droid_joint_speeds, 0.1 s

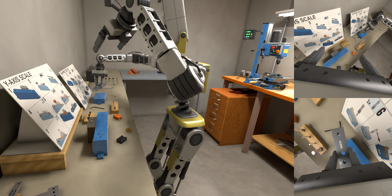R joints 90 69 -92 78 -77 82 -51, 480 -417 140, 7 23 -97, 86 -50 -5, 34. L joints 92 57 -41 105 -71 90 6, 424 188 452, 41 -62 -67, -79 -60 8, 110. Torso joints 447. Base. Camera 449 893 480, -25 -92 -32, -97 24 5

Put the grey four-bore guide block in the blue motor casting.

[-0.27, -0.15, 0.12, -1.06, 0.35, 0.23, -2.23, 1.00, 0.00, 0.01, 0.01, 0.00, 0.01, 0.00, 0.00, 0.00, -0.002, 0.000, 0.000, 0.00]
